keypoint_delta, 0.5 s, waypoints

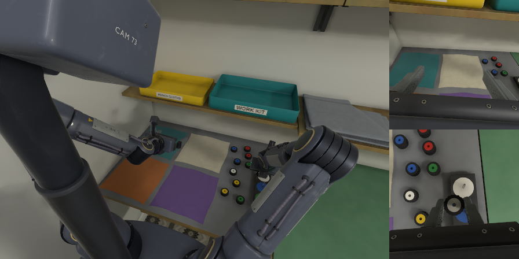R 312 724 604, 15 88 44, 95 0 -32, 37. L -87 536 631, 35 44 83, 92 0 -38, 110. Base. Camera 819, 1 62 78, 100 -1 0

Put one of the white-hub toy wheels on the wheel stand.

R536507530509500498492500504 L500500500500500500500500500 B500500500
